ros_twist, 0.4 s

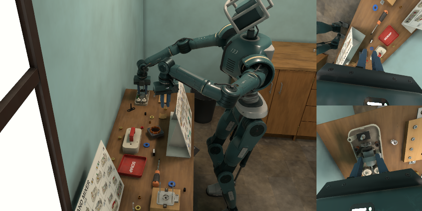R 585 -328 49, -1 -2 -100, -99 15 1, 37. L 500 296 370, 0 -1 -100, 98 18 0, 16. Base. Camera 654 1619 1275, -8 -82 -56, -100 8 2

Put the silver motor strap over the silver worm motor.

right_twist: {linear: {x: 0.003, y: 0.002, z: -0.003}, angular: {x: -0.01, y: -0.02, z: 0.00}}
right_gripper: {position: 0.026}
left_twist: {linear: {x: 0.000, y: 0.000, z: 0.000}, angular: {x: 0.00, y: 0.00, z: 0.00}}
left_gripper: {position: 0.016}
cmd_vel: {linear: {x: 0.000, y: 0.000}, angular: {z: 0.000}}
